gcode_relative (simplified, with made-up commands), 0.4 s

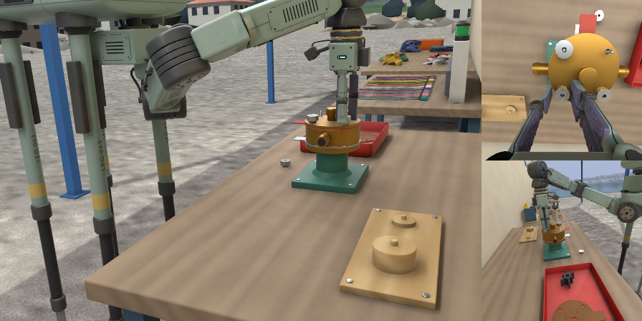R 698 -23 162, 0 0 -100, -3 100 0, 34. Base. Camera 901 -967 350, -41 86 -29, 91 42 -5

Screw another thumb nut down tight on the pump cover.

G91 G1 X0.2 Y0.0 Z-0.3 A0.0 B-0.1 C13.7 S33.6
